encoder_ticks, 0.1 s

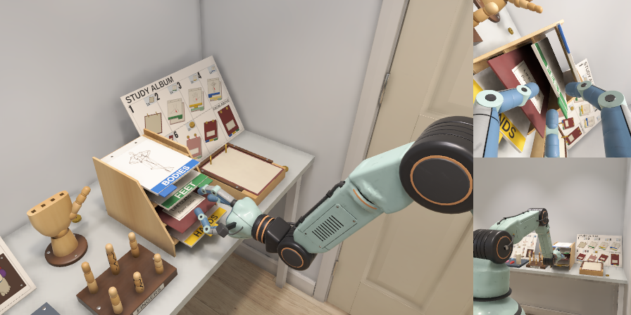R joints -6 61 85 -5 -61 55, 761 110 894, 98 18 -6, 18 -79 59, 40, tips 0 -28 146, 24 14 147, -24 14 147. Torso joints 264. Base. Camera 257 502 1482, 58 -57 -59, -69 -72 1
1975,2742,3016,1992,1351,2673,40,0,-28,146,24,14,147,-24,14,147,264,0,0,2048

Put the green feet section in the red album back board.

1973,2758,2995,1990,1341,2691,40,0,-27,146,24,14,147,-24,14,147,264,0,0,2048
